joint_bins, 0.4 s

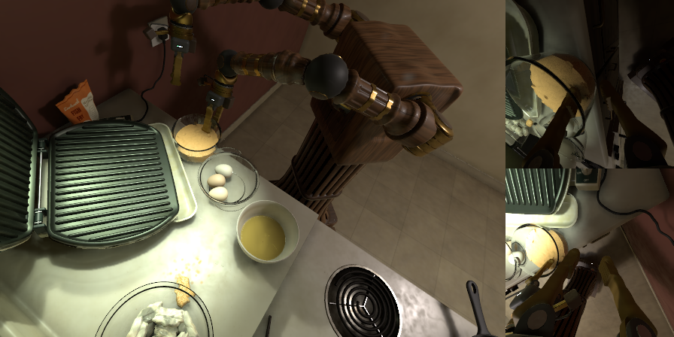R joints 105 14 73 46 118 74 -150, 659 -112 1059, 17 26 -95, 0 -97 -26, 34. L joints 113 -12 46 64 -68 -69 26, 560 -1 956, 25 29 -92, -59 -71 -39, 34. Torso joints 409. Camera 647 575 1595, -25 -51 -82, -97 19 18

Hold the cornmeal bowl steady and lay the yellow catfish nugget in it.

128 128 128 127 128 128 128 87 157 137 133 139 142 116 133 87 128
